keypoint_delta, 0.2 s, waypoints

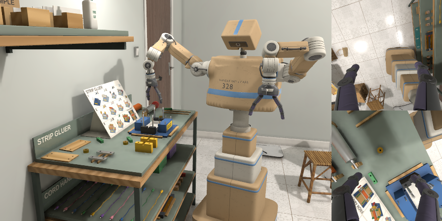R -77 392 1870, 13 99 10, 64 -1 -77, 115, tips 0 -66 146, 0 65 147. L 477 360 1349, 0 100 0, -87 0 49, 126, tips 0 75 146, 0 -74 147. Base. Camera 1354, 0 24 97, 100 1 0

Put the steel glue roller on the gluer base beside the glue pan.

R491501543514499515476503472t500497500i500505500 L500500500500500499500500499 B500500500
